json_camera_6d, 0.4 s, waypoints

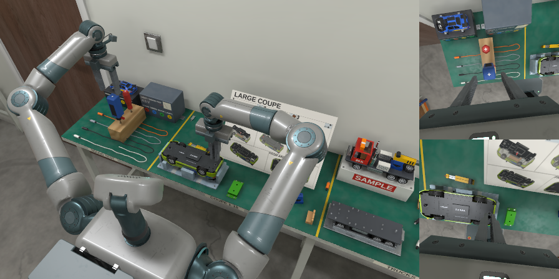R 21 66 1263, 4 69 72, 89 30 -33, 8. L -418 -211 1359, 4 70 72, 91 28 -32, 70. Base. Camera 1880, -4 -69 -72
{"right": {"position": [0.021, 0.066, 1.263], "rotation": [0.445, -0.658, 0.608, 0.895, 0.298, -0.333], "gripper": 0.008}, "left": {"position": [-0.418, -0.211, 1.359], "rotation": [0.423, -0.661, 0.620, 0.905, 0.282, -0.318], "gripper": 0.070}, "base": [0.000, 0.000, 0.000]}

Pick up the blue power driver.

{"right": {"position": [0.022, 0.075, 1.271], "rotation": [0.444, -0.657, 0.610, 0.895, 0.297, -0.332], "gripper": 0.006}, "left": {"position": [-0.418, -0.211, 1.359], "rotation": [0.423, -0.661, 0.620, 0.905, 0.282, -0.318], "gripper": 0.070}, "base": [0.000, 0.000, 0.000]}
